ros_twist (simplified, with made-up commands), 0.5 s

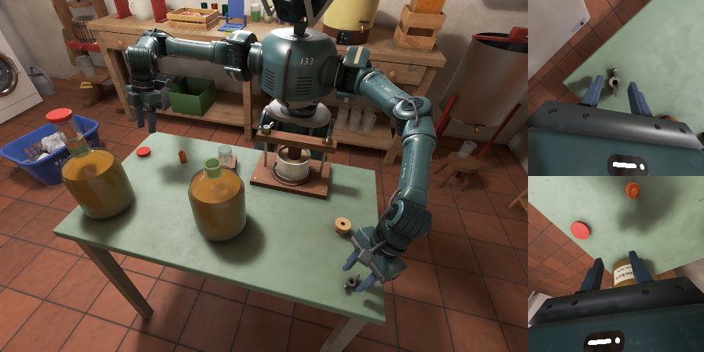R 464 -364 925, 23 -5 -97, 22 98 0, 46. L 648 360 802, 20 -22 -96, -71 -70 1, 44. Base. Camera 995 253 1400, -68 -26 -69, -37 93 2

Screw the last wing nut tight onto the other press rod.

right_twist: {linear: {x: 0.000, y: 0.000, z: 0.000}, angular: {x: 0.00, y: 0.00, z: 0.00}}
right_gripper: {position: 0.046}
left_twist: {linear: {x: 0.001, y: 0.000, z: -0.045}, angular: {x: 0.00, y: 0.00, z: 0.00}}
left_gripper: {position: 0.044}
cmd_vel: {linear: {x: 0.000, y: 0.000}, angular: {z: 0.000}}
